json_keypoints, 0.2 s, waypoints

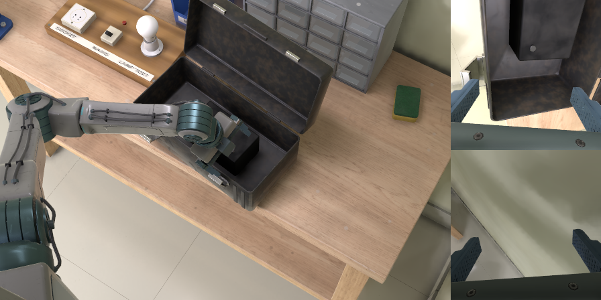R 429 -376 526, 68 -4 -73, 13 -98 17, 110. L 485 491 172, 35 5 -93, 76 57 32, 110. Camera 364 -210 1564, 7 45 -89, 98 -22 -3
{"right": {"points": [347.0, -372.1, 613.6, 420.9, -312.8, 515.4, 437.4, -439.9, 537.1]}, "left": {"points": [442.3, 484.7, 284.5, 533.8, 528.3, 193.1, 435.4, 454.1, 151.7]}}

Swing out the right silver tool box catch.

{"right": {"points": [347.9, -372.3, 613.3, 421.8, -313.0, 515.1, 438.2, -440.1, 536.9]}, "left": {"points": [453.9, 500.1, 316.0, 539.0, 551.3, 225.7, 450.2, 482.9, 183.0]}}
